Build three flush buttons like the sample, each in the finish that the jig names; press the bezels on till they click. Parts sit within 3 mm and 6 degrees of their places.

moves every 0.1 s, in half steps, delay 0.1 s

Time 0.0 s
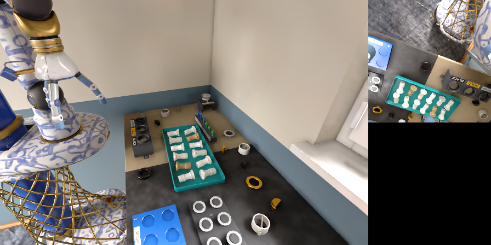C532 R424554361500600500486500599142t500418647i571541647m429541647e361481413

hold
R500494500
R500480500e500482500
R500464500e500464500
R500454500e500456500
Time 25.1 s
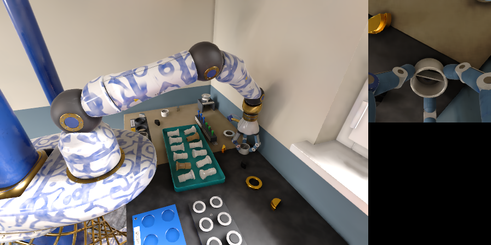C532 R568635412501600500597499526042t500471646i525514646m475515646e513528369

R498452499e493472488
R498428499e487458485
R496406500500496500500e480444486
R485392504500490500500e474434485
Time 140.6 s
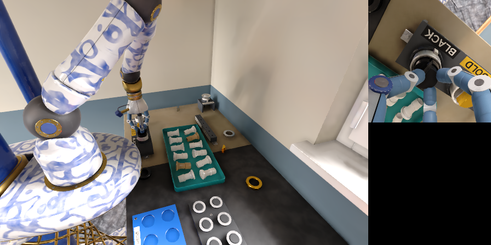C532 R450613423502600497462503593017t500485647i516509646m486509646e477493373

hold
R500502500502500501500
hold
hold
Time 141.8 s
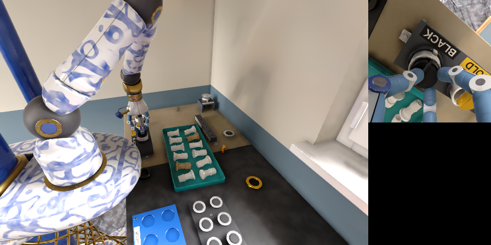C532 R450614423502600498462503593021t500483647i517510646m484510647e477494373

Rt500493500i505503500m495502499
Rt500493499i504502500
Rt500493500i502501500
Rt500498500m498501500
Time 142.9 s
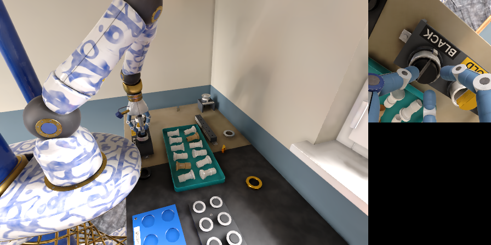C532 R450614424502600498462502593032t500476646i521512646m479512646e477494373

R495494496520506486500e457462497
R495494496523506485500
R496494494523506485500
R495494496523506485500
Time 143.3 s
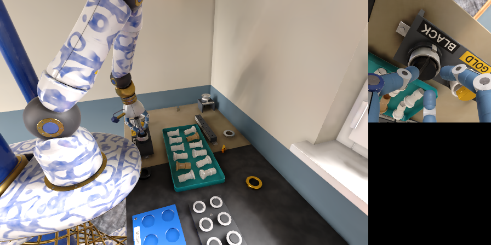C532 R450613423514598514466491594032t500476646i521512646m479512646e468486373

R496498500522506486500
R499500502512504493500
hold
R500498500
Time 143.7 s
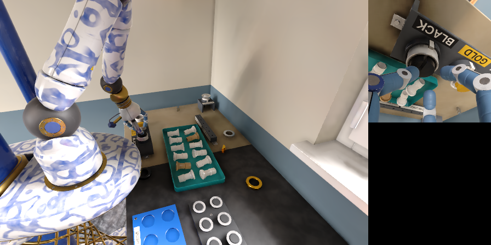C532 R450612423522594525468483593032t500476646i521512646m479512646e462483374

hold
hold
Rt500502500i498499500m502499500
Rt500505500i496498500m504498500
R500500500
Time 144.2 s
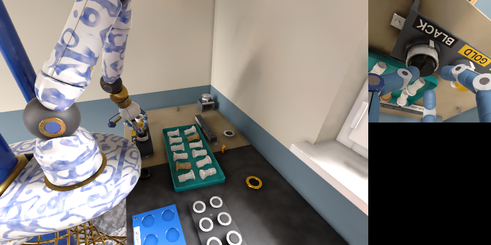C532 R450612423522594525468483593030t500477646i520512646m480512646e462483374

Rt500505500i496498500m504498500
Rt500505500i496498500m504498500
Ri496498500m504498500
Rt500505500i496498500m504498500
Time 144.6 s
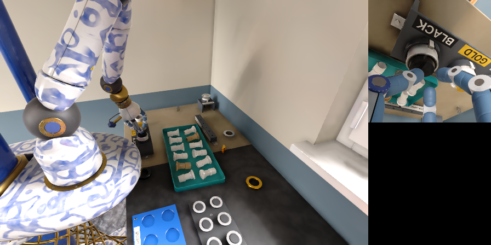C532 R450612423522594525468483593019t500483646i516509646m484509646e462483374

Rt500505500i496498500m504498500
Ri496498500m504498500
Rt500505500i496497500m504497500
Rt500505500i496497500m504497500
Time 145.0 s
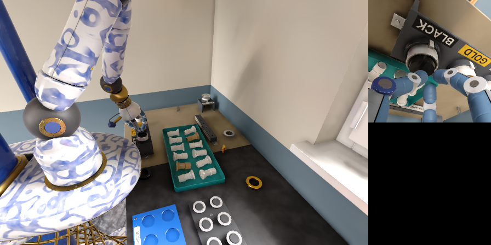C532 R450612423522594525468483593009t500489646i511507647m489507647e462483374

Rt500505500i496497500m504497500
Rt500505500i496498500m504498500
Ri495497500m505497500
R500498500t500502499i497498499m503498499
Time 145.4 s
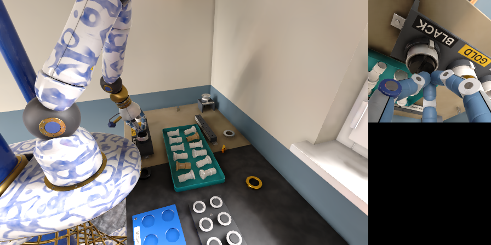C532 R450612423522594525468483593001t500493647i508505647m492505647e462483374

R502490501t500505497i494496496m506496496
R504480502497500501500t500506497i494496496m506496496
R503474504496500505500
R503472504496500505500
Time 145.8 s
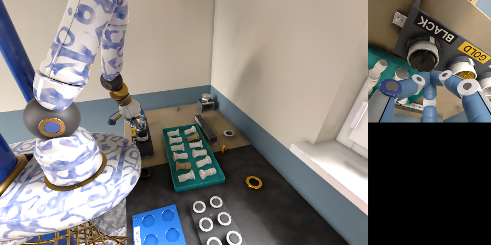C532 R450609424521595524468484593000t500494647i507504647m493504647e460481372

R503472504496500505500
R503474504494500504500m506496497
R501482503496500505500
R502490501
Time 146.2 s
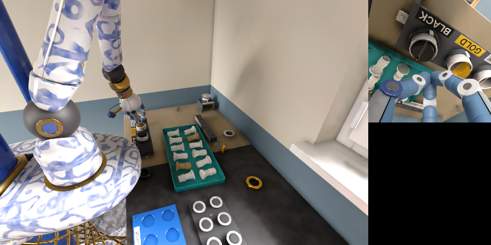C532 R450603425518596520469486594000t500494647i507504647m493504647e456477367

Ri495497497m506497497
R500498500t500505498
Rm505497497
hold
R500498500t500504497i495497497
R504484500500502500500t500498498i500500498m500500498
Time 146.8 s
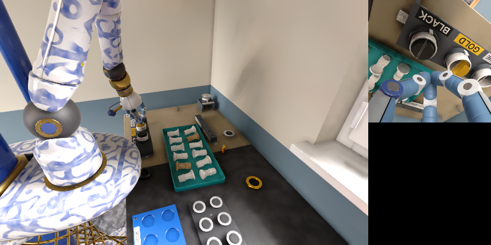C532 R451602425517596520469486594000t500494647i507505647m493505647e456477365

R513470500499508502500t500488499i508505499m491505499
R534468499499522506500t500482500i514508500m486508500
R559472498502538510500t500484501i514508501m486508501
R582480496502554514500i509505501
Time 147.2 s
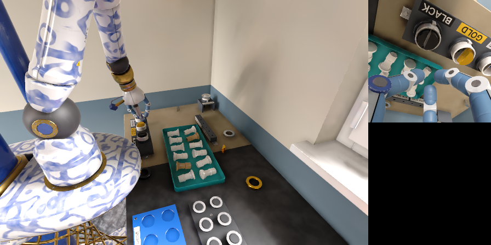C532 R456597425516597518481485597021t500480646i515509646m485510646e455475360

R597488492503566517500t500497500m496502500e545518471
R609496491503574517500i501500500m499500500e553524479
R614500491501576516500e550526489
R611502492500576513500e546528496
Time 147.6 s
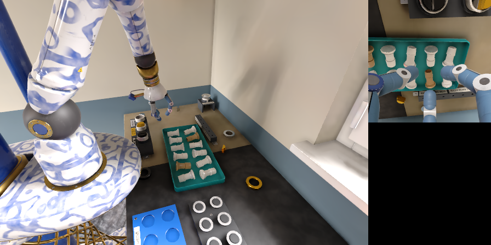C532 R478595423511599512533485593034t500475647i521513647m479513647e464478354

R611502492498578513500e544532501
R614502491496578512500e541534507
R615502492496578509500e543536512
R614500491496578509500
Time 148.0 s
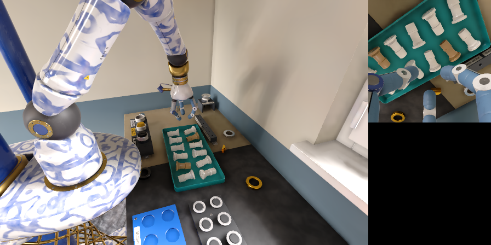C532 R503596421505600505581493559034t500475647i521512647m479513647e474485353

R614502491495578506500
R614506491493578505500
R611514492491576505500
R605538491492572503500
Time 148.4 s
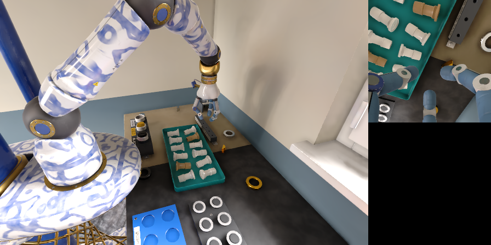C532 R527597418499600499600501503034t500475647i521512647m479512647e484495358

R594564490491564500500e549584537
R563588491494544499500e540580527
R531602491496524498500e531568519
R509588495
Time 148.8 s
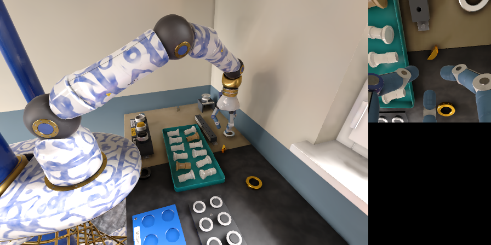C532 R544612415495600494593502463034t500475647i521512647m479512647e494513366

R501566498
R498538499502500496500
R497516501501500498500
R498504499
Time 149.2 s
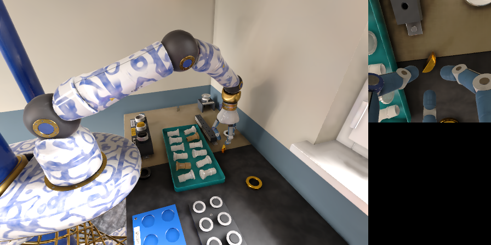C532 R545625415496600494592501461034t500475647i521512647m479512647e497521368

R500502500
R500500500
hold
R500502500
R500512500
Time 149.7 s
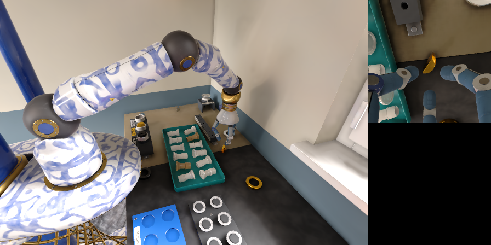C532 R545625415496600493592501461034t500475647i521512647m479512647e497521368

R499524502500498500500
R500536500
R501542498500498500500
R499536497
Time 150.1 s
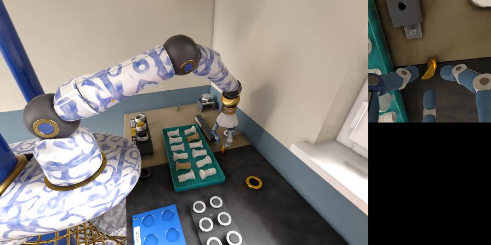C532 R545630415496600493593501462034t500475647i521512647m479512647e498524369

R498526499
R498518499
R500510500
hold
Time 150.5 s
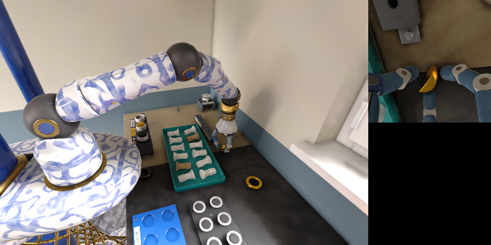C532 R544637414496600493593501463034t500475647i521512647m479512647e499528370

hold
hold
Rt500505500i495497500m505497500
hold
Rt500505500i495497500m505497500
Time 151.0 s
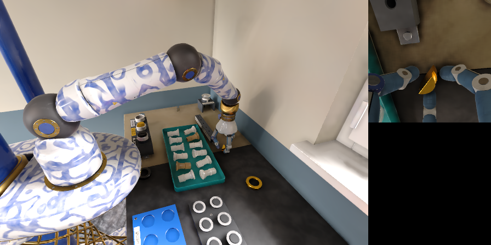C532 R544637415496600493593501463029t500477647i519511647m481511647e499528370

Rt500505500i495497500m505497500
Rt500505500i495497500m505497500
Rt500505500i495497500m505497500
Rt500505500i495497500m505497500
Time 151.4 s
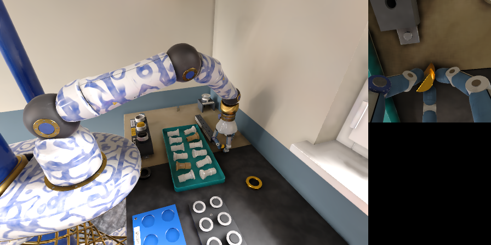C532 R544637415496600493593501463017t500483647i514508647m486508647e499528370

Rt500503498i495497497m505497497
Rt500508495i489494493m511493493
Rt500512493i484490489m516490489
R500492500t500514493
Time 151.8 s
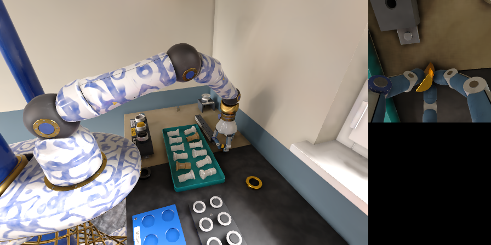C532 R544637415496600493593501463012t500484646i511507646m489507646e499528370

R500474500i488490492
R501450503i489490493m512490492
R503426504e489460486
R492406507500502500500e481444484
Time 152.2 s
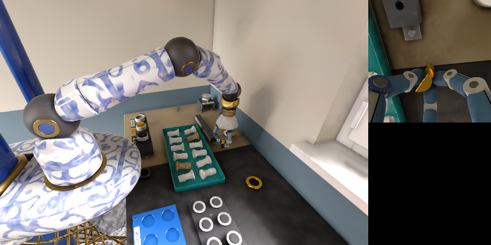C532 R545630415496600493593501463011t500484646i510507645m490507645e498525370

R471396513500508500500e471430490
R443404521498516499500e462422497
R415428527498522499500i490489492m511489492
R395452528497528501500
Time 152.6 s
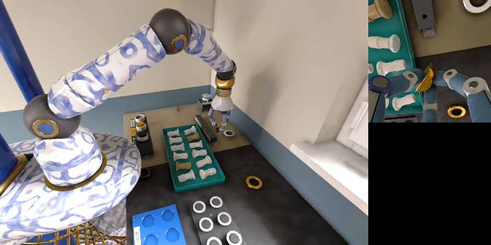C532 R536609419497600494589500455011t500484646i510507645m490507645e492510367

R383474529497530501500
R380488530497530501500
R379496529497532501500i491489493m510489492
R379498529499532502500
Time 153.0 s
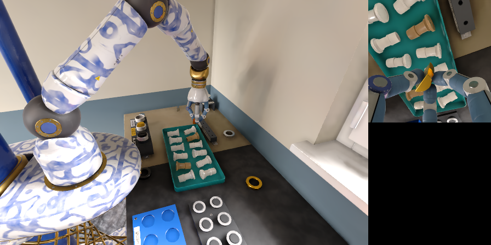C532 R511603425496600493577498436011t500484646i510507645m490507645e480495371

R379498528499532502500e452470521
R382498527498532499500e454474522
R381498529498532499500
R380498530497530501500
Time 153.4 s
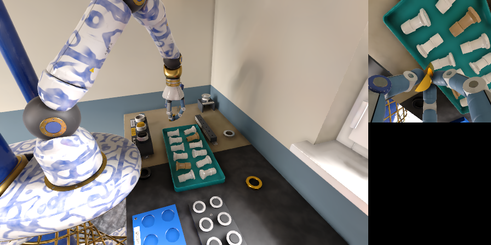C532 R484603432496600493559497420011t500483647i510506645m490506645e468488376

R379500529497530501500i492489494m509489494
R384506528498530499500
R389512526500530500500
R412520521499524502500
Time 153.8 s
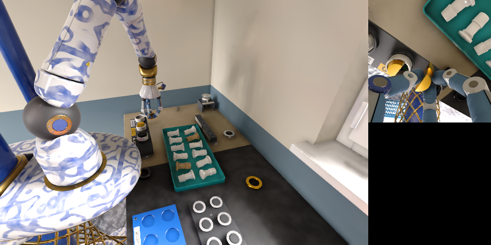C532 R458604438495600493539495408011t500483647i510506645m490506646e456484383

R441530511499516502500t500515492i492488494
R468528506499510502500e480510526
R487518503e483504516
R496508500
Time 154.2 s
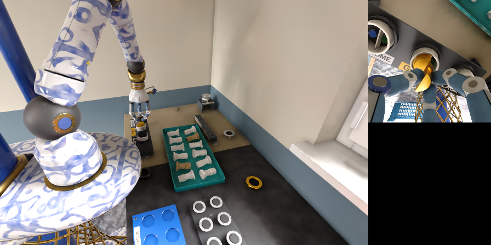C532 R447609440493599492529494404011t500483647i510506646m490506646e450486390

R501502498t500516492i493489494m508489494
hold
hold
hold
R502502492508502497500e487488491
